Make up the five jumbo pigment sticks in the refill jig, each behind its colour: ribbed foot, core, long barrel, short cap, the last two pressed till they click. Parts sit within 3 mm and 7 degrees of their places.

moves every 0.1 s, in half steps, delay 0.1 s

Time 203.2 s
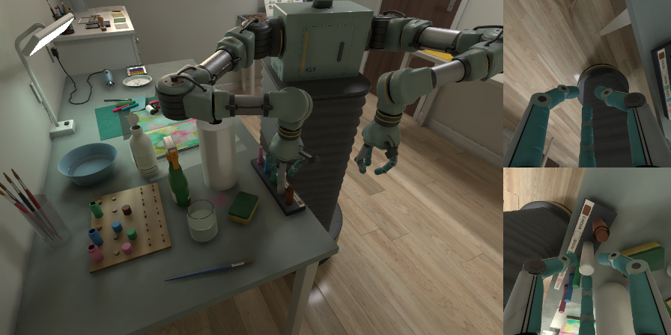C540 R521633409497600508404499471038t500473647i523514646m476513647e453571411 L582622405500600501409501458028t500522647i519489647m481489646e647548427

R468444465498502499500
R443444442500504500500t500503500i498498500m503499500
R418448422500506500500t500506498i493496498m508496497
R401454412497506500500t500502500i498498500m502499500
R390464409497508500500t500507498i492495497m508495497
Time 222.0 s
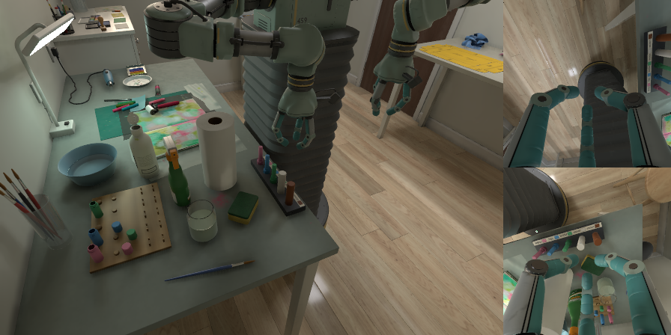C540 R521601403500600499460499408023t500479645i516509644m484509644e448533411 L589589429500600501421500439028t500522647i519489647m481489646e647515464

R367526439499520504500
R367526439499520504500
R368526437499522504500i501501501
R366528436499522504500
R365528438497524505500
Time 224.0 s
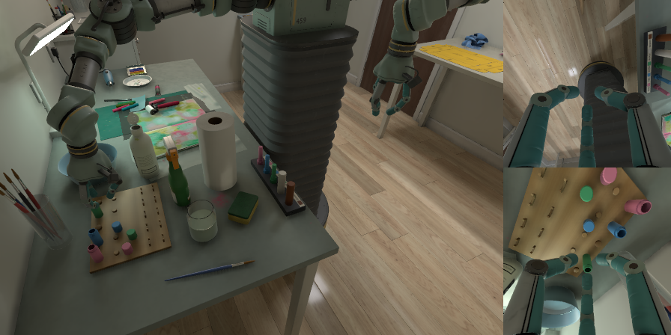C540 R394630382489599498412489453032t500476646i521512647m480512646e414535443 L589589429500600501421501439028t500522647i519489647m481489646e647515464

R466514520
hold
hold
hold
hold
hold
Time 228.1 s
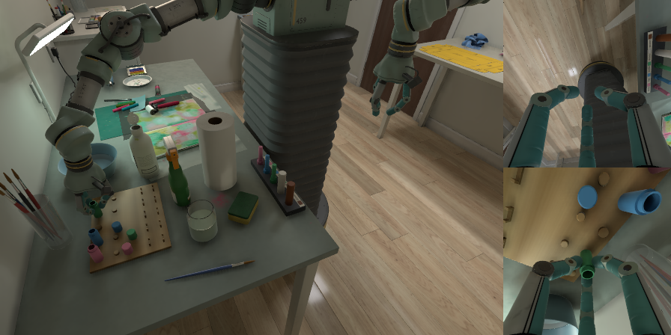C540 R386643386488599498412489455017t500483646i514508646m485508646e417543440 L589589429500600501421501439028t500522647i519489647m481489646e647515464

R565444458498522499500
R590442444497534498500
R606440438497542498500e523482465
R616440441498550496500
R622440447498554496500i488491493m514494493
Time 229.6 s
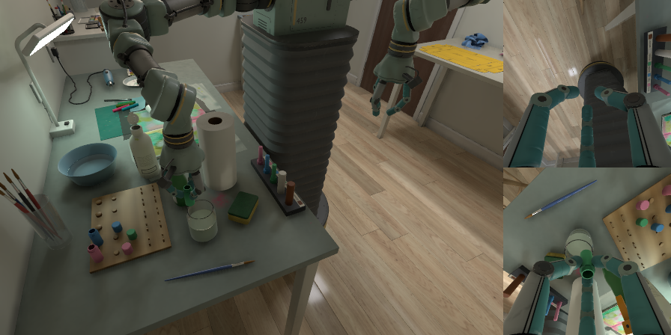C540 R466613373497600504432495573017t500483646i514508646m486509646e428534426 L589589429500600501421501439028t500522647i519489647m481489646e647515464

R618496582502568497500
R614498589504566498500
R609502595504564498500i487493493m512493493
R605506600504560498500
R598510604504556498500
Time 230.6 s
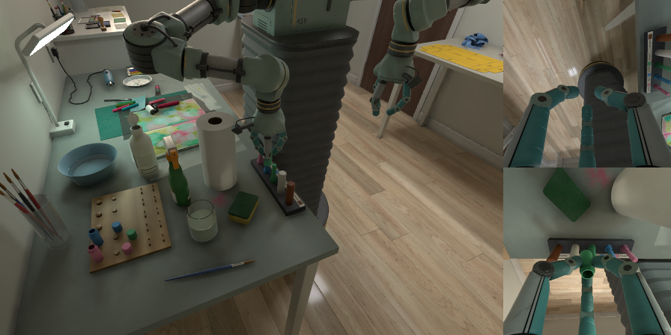C540 R511616414504600507510493599017t500483646i514508646m485508646e440546418 L589589429500600501421501439028t500522647i519489647m481489646e647515464

R521512532
R510504514
L500498503
hold
hold
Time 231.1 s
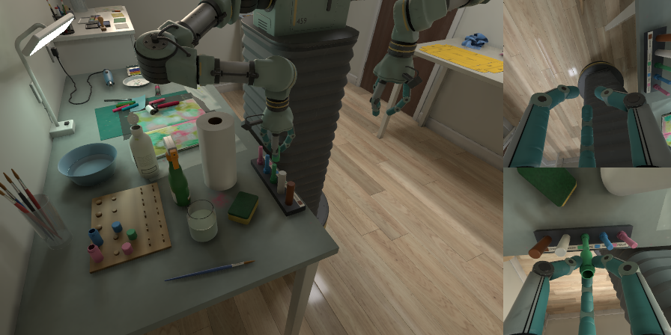C540 R516619421504600508516491598017t500483646i514508646m485508646e444550416 L589589429500600501421501439028t500522647i519489647m481489646e647515464

hold
hold
R499498502
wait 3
R498506503
R497516505
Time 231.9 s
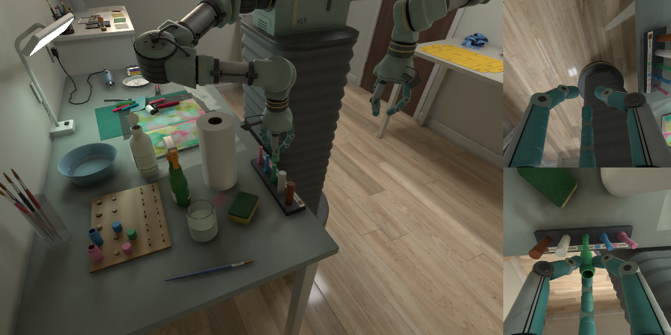C540 R516619420504600508516491598017t500483646i514508646m485508646e444550417 L589589429500600501421501439028t500522647i519489647m481489646e647515464

R497522505
R498522503
R500528503
R500538503
R502548501
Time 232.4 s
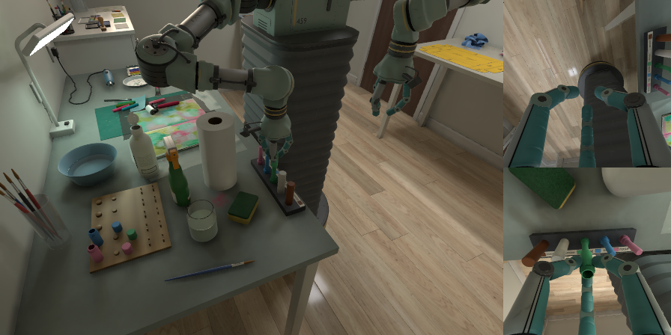C540 R515625421504600508516491598017t500483646i514508646m485508646e444552418 L589589429500600501421501439028t500522647i519489647m481489646e647515464

R502550504
R502542504
R502532504
R500524503
R502518501e507504497
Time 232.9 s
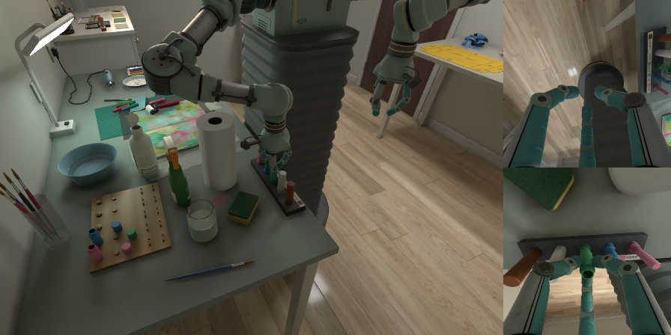C540 R515636421504600508516491598017t500483646i514508646m485508646e445558419 L589589429500600501421501439028t500522647i519489647m481489646e647515464

hold
hold
R500498503
Rt500511495i488491493m513494494
hold
Rt500514493i483489490m517491491
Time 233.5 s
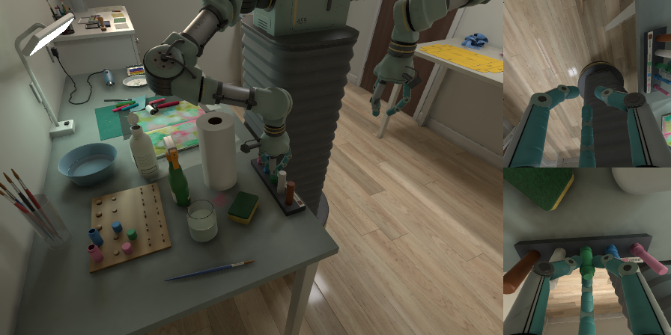C540 R515638421504600508516491598017t500484646i514508646m485509646e446559419 L589589429500600501421501439028t500522647i519489647m481489646e647515464

R500504503t500524485i471483477m529484479
R500510503t500533476i462478463m538478465
R500514503t500533476i461477463
R500516503t500532477
R500522503t500531478i462477464
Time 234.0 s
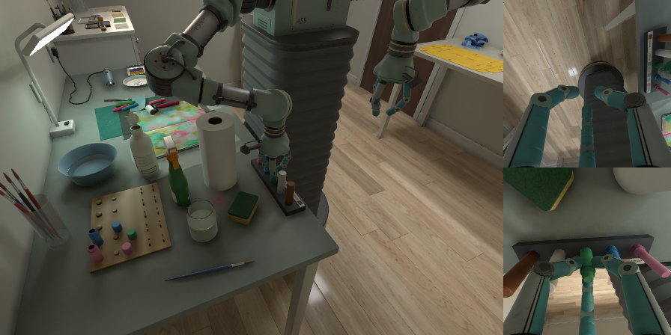C540 R515639421504600508516491598015t500486645i513508645m486509645e446559419 L589589429500600501421501439028t500522647i519489647m481489646e647515464

R500526503
hold
R498524503
hold
hold
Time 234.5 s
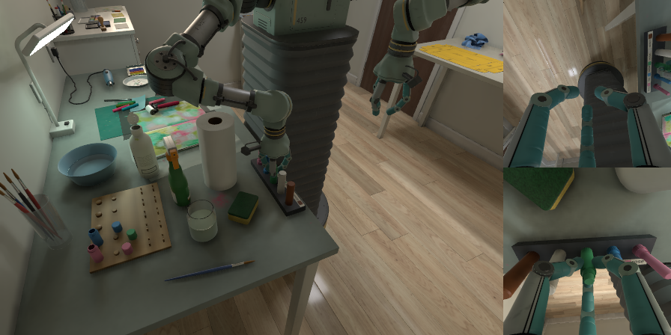C540 R516640420505600508516492598015t500486644i514509645m487510645e446560419 L589589429500600501421500439028t500522647i519489647m481489646e647515464

R498514503
R498506506
R499498504
R499492504t500523486i469481476m531481476
R499492504t500509496i488493494m512493494
R499494504t500499500i500501500m500501500
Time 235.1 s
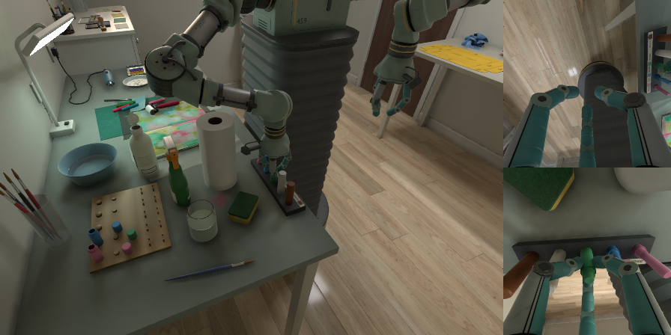C540 R516639420504600508516491598015t500486644i514508645m486510645e446559419 L589589428500600501421501439028t500522647i519489647m481489646e647515464

Rt500499500i501501500m499501500
Rt500498499i502501499m498501499
Rt500497499i502501499m497502499
Rt500491501i507504500m493503500
Rt500491502
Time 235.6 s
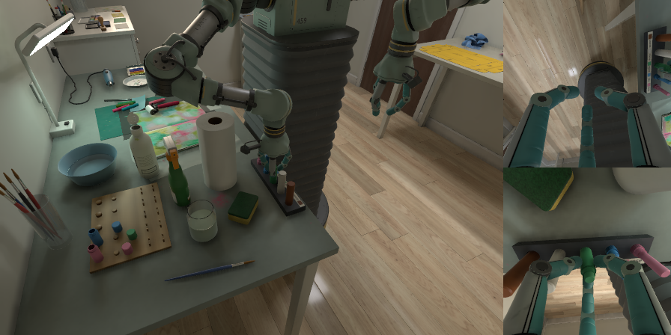C540 R515639421504600508516491598022t500482644i516510646m483511645e446559419 L589589429500600501421500439028t500522647i519489647m481489646e647515464

Ri505502501m495501501
hold
hold
Ri501500500
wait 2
R500470503
R498446499
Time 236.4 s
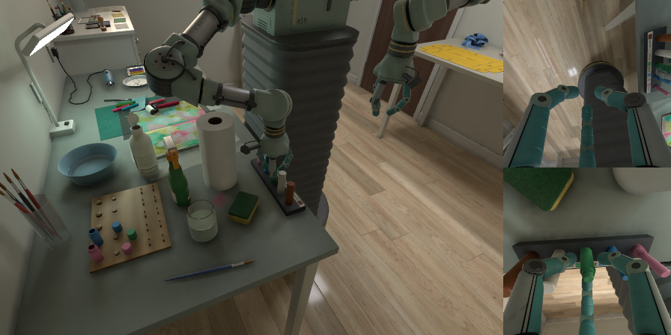C540 R515639421504600508516491598037t500474646i523513646m477513646e446559419 L589589429500600501421501439028t500522647i519489647m481489646e647515464

R486438482497498500500
R467448460496492502500t500502500i497499500m502499500
R446458432495484504500t500506498i492495497m508496497
R426462410493476503500t500502500i498499500m502499500
R411468402492470504500t500507497i491495496m509495496
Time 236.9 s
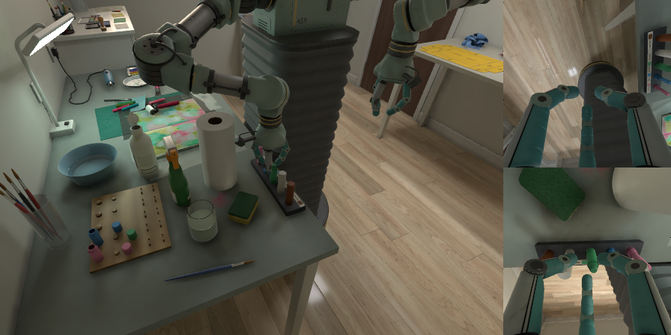C540 R510628414503600506511494599033t500476646i521512646m479512646e441551419 L589589429500600501421500439028t500522647i519489647m481489646e647515464

R405472400489466505500t500498501i502501501m498501501
R399476403490464507500t500498501
R397480407489460509500
R392484410487458511500m498501501
R387488417487456511500i501501501
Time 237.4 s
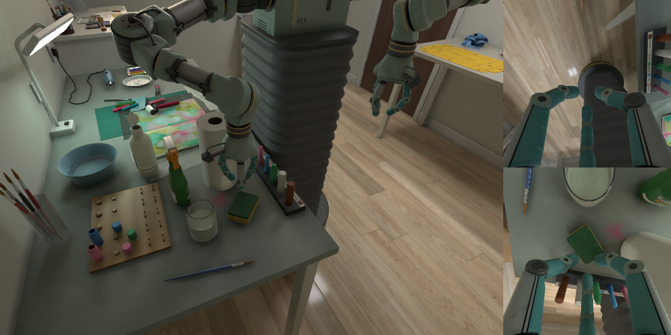C540 R485622387497600498481501598031t500476646i520511646m480512646e429540425 L589589429500600501421501439028t500522647i519489647m481489646e647515464

R383490423489456512500m499500501
R378494430491456513500e481484516
R374500439491456513500e481482516
R371504447491456513500e480492520
R367508456491456516500e482496519
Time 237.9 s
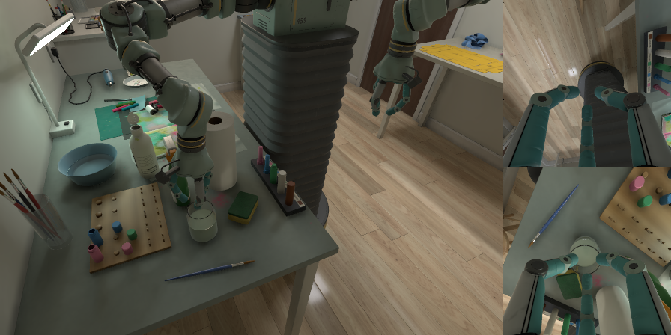C540 R460621371491599489451505587032t500476646i521512647m479512647e425536429 L589589429500600501421501439028t500522647i519489647m481489646e647515464

R365510465493458517500
R364516474493460517500
R362518483494462515500
R363522493495464514500
R367524501495468514500
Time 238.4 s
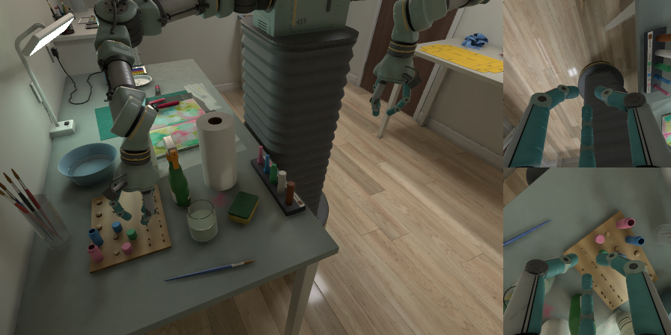C540 R424625361484597479423501563032t500476646i521512647m479512647e419536436 L589589429500600501421501439028t500522647i519489647m481489646e647515464

R378526506496474512500
R395526509497478510500
R420526509497486508500
R444524509
R470516508
